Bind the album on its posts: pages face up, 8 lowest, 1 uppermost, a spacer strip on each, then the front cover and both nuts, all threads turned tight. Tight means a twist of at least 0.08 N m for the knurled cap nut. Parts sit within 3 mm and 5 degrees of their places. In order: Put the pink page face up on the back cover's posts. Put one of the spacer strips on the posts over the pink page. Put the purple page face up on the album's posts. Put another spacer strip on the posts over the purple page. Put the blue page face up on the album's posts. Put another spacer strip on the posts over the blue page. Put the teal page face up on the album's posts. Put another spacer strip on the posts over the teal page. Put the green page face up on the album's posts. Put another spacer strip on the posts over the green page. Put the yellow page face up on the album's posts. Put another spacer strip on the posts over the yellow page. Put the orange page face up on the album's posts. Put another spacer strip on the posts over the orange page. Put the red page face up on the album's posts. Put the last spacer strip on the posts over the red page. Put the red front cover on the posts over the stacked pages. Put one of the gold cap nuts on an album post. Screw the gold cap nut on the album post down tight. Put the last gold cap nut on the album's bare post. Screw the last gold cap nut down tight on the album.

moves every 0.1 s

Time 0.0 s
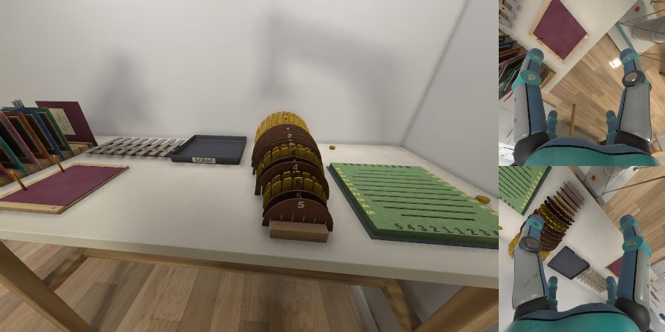C529 R499473311500600499401500511126t500427623i572500623m500572623r428500623e564432280 L392482305499600500599501488126t500573623i573500623m500427623r427500623e359442242 E506528

R500499499 L500499499
R500496499e500506504 L500496499
R500489499e499511509 L500488499e499494501
R499481499e497509510 L500479499e498490502
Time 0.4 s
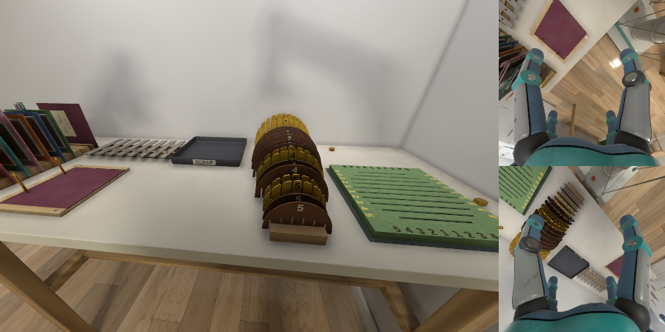C529 R499472311500600499401500511126t500427623i572500623m500572623r428500623e563437282 L393481305499600500599501488126t500573623i573500623m500427623r427500623e359443242 E506528

R499475499e494504508 L499476499e498487502
R500474499e493500506 L499474499e499485503
R500477499e494498504 L500476499e499485503
R500482499e495499504 L500481499500500501500e498486502
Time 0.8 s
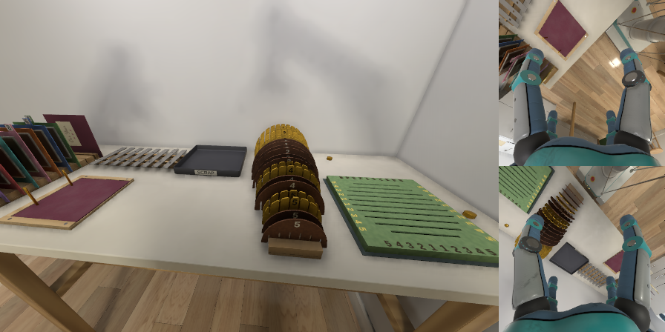C529 R499471311500600499401500511126t500427623i572500623m500572623r428500623e561446285 L392480305500600500599500488126t500573623i573500623m500427623r427500623e359445243 E506528

R500490499e497501504 L500488499e498490501
Re498502502 Le499496502
L500499500
hold
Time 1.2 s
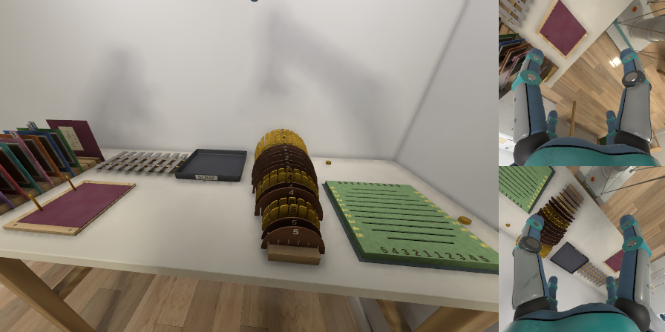C529 R499474311500600499401500511126t500427623i572500623m500572623r428500623e560451286 L392483305499600500599501488126t500573623i573500623m500427623r427500623e358447244 E506528

hold
hold
B500500502
B498500507
B496500516
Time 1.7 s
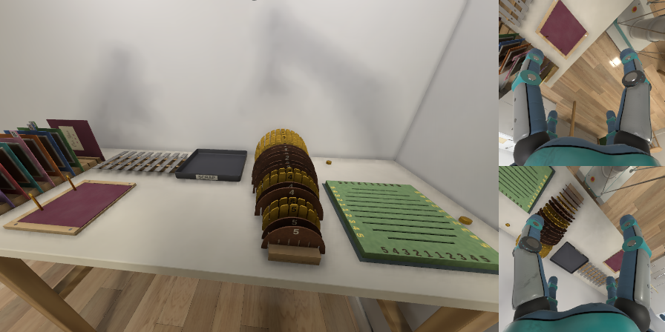C529 R499473311500600499401500511126t500427623i572500623m500572623r428500623e560450285 L392482306499600500599501488126t500573623i573500623m500427623r427500623e358447243 E506528

B494500525
L499498496 B492501533
R499498499 B490502541
L499499499 B489503548
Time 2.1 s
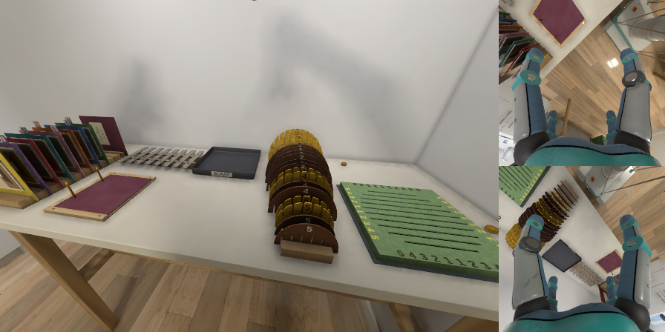C529 R499473311500600499401500511126t500427623i572500623m500572623r428500623e560451286 L392482305499600500599501488126t500573623i573500623m500427623r427500623e358447244 E506528

R499499500 B487504557
B485505566
B484506575
R499498499 L499498498 B482508584
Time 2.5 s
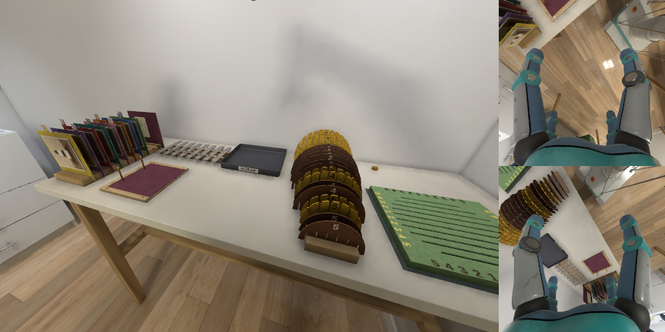C529 R499473311500600499401500511126t500427623i572500623m500572623r428500623e558450286 L392482305499600500599501488126t500573623i573500623m500427623r427500623e357447240 E506528

L499499499500499500500 B481509592
B481510601
B482512606
R499499500500499500500 B482513609
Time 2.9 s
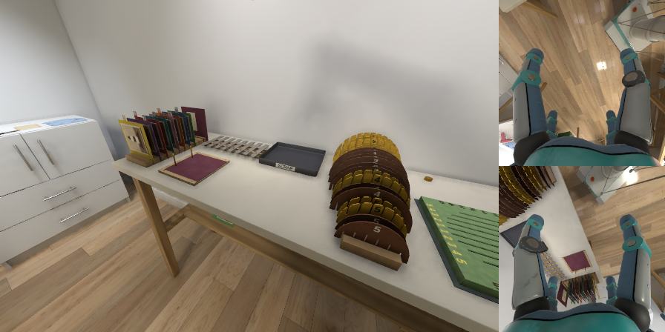C529 R499473311500600499401500511126t500427623i572500623m500572623r428500623e559450286 L392483305499600500599501489126t500573623i573500623m500427623r427500623e358447243 E506528

L500498500 B482515612
R500499499 L500498499 B483517612
B483519610
B483520609
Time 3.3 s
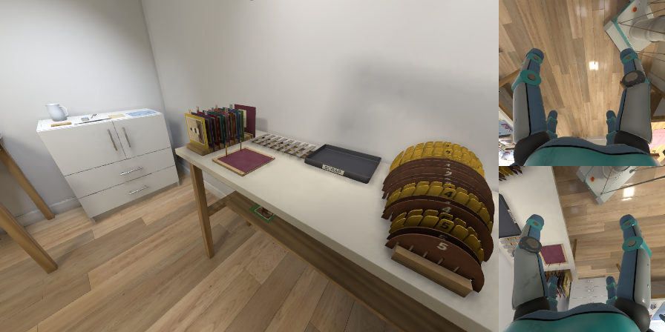C529 R499473311500600499400500510126t500427623i572500623m500572623r428500623e559450286 L392482305499600500599501489126t500573623i573500623m500427623r427500623e358447243 E506528

B484522607
B485524603
B485526600
B486527596
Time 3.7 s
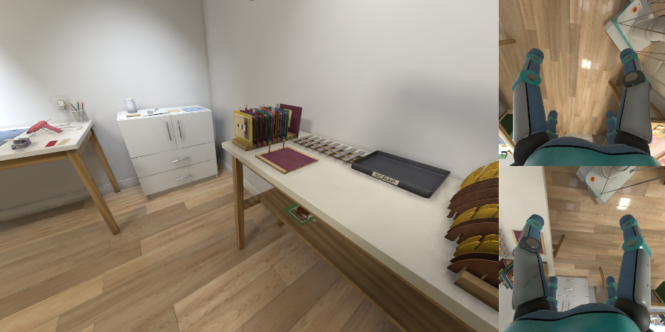C529 R499473311500600499400500510126t500427623i572500623m500572623r428500623e557450287 L392482305499600500599501489126t500573623i573500623m500427623r427500623e357447239 E506528

B486529590
B487531583
B488533577
L500499501 B490534569
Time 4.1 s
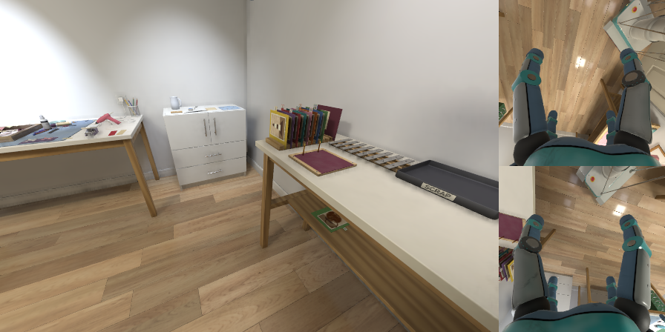C528 R499473311500600499400500510126t500427623i572500623m500572623r428500623e559450286 L392482305499600500599501489126t500573623i573500623m500427623r427500623e358447243 E506528

B492536559
B493537546
R501499501500501500500 B495539528
L502499501500501500500 B496540519
